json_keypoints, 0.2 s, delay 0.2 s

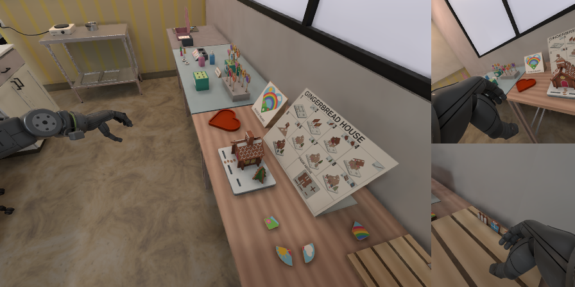R 130 -633 90, 34 37 -86, 62 -78 -9, 36, tips 12 15 105, 18 63 106, 3 64 105, -11 64 102, -23 65 92. L 540 341 301, 22 -38 -90, -91 25 -32, 45, tips 12 -10 104, 18 -68 106, 4 -68 105, -10 -69 102, -23 -70 92. Base. Camera 131 7 703, 69 6 -72, 9 -100 0
{"right": {"points": [89.1, -678.0, 193.6, 112.7, -611.7, 92.5, 147.2, -654.9, 87.5], "thumb": [12.2, 15.4, 105.0], "index": [17.7, 63.4, 105.5], "middle": [3.3, 63.5, 105.0], "ring": [-10.6, 64.3, 102.4], "little": [-23.5, 65.4, 91.7]}, "left": {"points": [514.4, 385.9, 409.2, 510.6, 349.0, 290.6, 569.8, 332.4, 311.7], "thumb": [12.4, -10.3, 104.5], "index": [17.9, -67.9, 105.7], "middle": [3.5, -67.8, 105.5], "ring": [-10.5, -68.6, 102.0], "little": [-22.8, -70.3, 91.7]}, "base": [0.0, 0.0, 0.000]}

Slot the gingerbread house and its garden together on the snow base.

{"right": {"points": [60.3, -733.5, 161.5, 102.0, -683.4, 56.9, 127.4, -733.4, 58.1], "thumb": [12.3, 15.1, 105.0], "index": [17.6, 63.9, 105.5], "ring": [-10.6, 64.3, 102.3], "little": [-23.2, 64.6, 92.3]}, "left": {"points": [514.5, 385.8, 409.1, 510.8, 348.9, 290.5, 570.0, 332.3, 311.6], "thumb": [12.5, -10.4, 104.5], "index": [17.9, -67.3, 105.4], "middle": [3.6, -67.5, 105.4], "ring": [-10.6, -68.1, 102.0], "little": [-22.6, -70.0, 91.4]}, "base": [0.0, 0.1, 0.000]}
